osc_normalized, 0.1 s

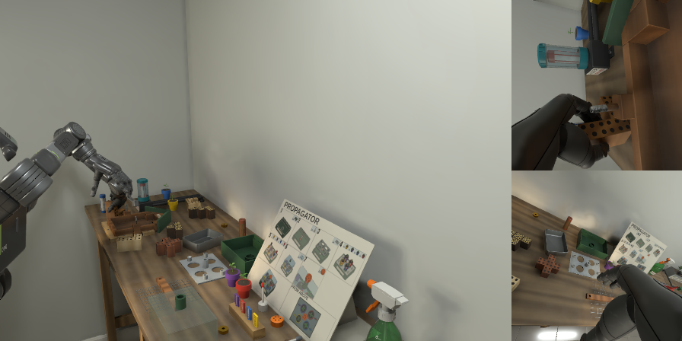R 436 21 284, 0 0 -100, 100 0 0, 96, tips 15 -12 123, 21 106 124, 4 106 125, -13 107 122, -28 104 102. L 303 533 55, -63 24 -74, -36 -93 0, 24, tips 16 -28 125, 24 -67 125, 6 -66 126, -10 -40 58, -21 -40 53. Base. Camera 803 -1408 713, 8 97 -25, 100 -8 -1

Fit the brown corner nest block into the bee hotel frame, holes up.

[0.000, 0.000, 0.000, 0.000, 0.000, 0.000, -1.00, 0.000, 0.000, 0.000, 0.000, 0.000, 0.000, 0.000, 0.000, 0.000, 0.000, 0.000, 0.000, 0.000, 0.000, 0.000, -0.005, 0.003, 0.025, -0.022, -0.078, 0.007, 0.81, 0.000, 0.000, 0.000, 0.000, 0.000, 0.000, 0.000, 0.000, 0.000, 0.000, 0.000, 0.000, 0.000, 0.000, 0.000, 0.000, 0.000, 0.000]
